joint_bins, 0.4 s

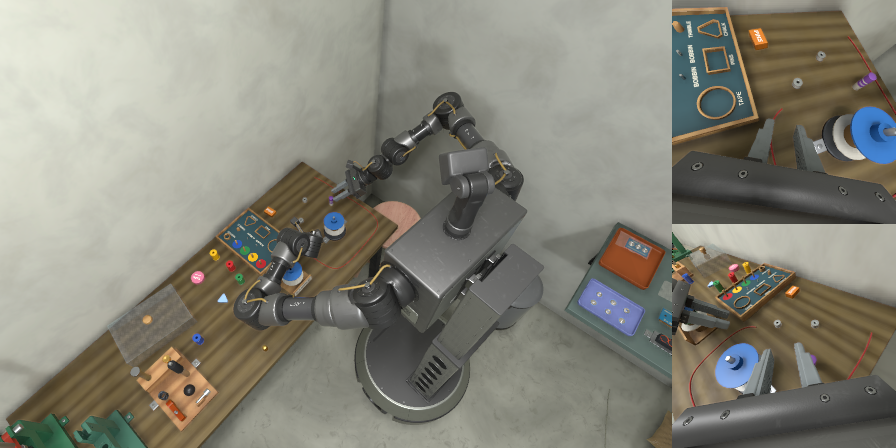R joints 85 34 -115 110 -8 -21 -91, 560 -39 120, 44 68 -59, 84 -54 0, 30. L joints 56 40 -71 121 -65 -52 -55, 523 162 73, 57 -25 -78, -37 -93 3, 28. Torso joints 798. Base. Camera -152 558 1392, 41 -34 -85, -68 -74 -3

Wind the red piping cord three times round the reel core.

111 118 135 79 135 117 145 69 138 113 113 107 114 121 161 66 128 128 128 128
